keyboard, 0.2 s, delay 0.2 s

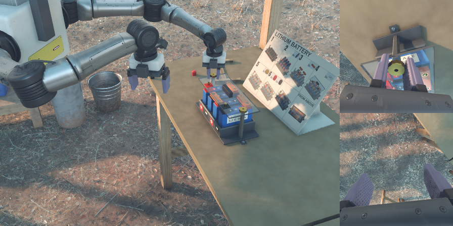R -78 625 1019, 7 100 4, 95 -5 -31, 94. L 166 849 1459, 0 100 1, 99 0 -17, 29. Base. Camera 1843, -2 58 81, 100 3 0

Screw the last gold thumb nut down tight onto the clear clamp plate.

L> e25 x29
